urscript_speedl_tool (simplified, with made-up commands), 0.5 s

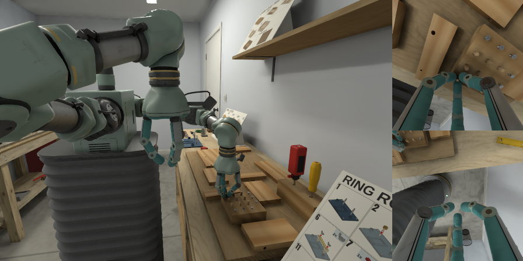R -61 148 384, 0 100 0, -46 0 -89, 16, tips 0 -16 147, 14 8 146, -14 8 146. L 109 386 641, 0 100 0, 94 0 -33, 8, tips 0 12 147, 10 -6 147, -10 -6 147. Base. Camera 462, 0 22 97, 100 1 0

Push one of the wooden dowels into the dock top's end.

right: speedl(in_tool([0.000, 0.000, 0.000, 0.00, 0.00, 0.00]), a=5)
right: rq_move(226)
right: set_thumb([0.000, 0.000, 0.000])
right: set_index([0.000, 0.000, 0.000])
right: set_middle([0.000, 0.000, 0.000])
left: speedl(in_tool([0.000, 0.001, -0.016, 0.00, 0.00, 0.00]), a=5)
left: rq_move(255)
left: set_thumb([0.000, -0.005, -0.001])
left: set_index([-0.006, 0.004, -0.003])
left: set_middle([0.007, 0.004, -0.003])
set_base([0.000, 0.000, 0.000])
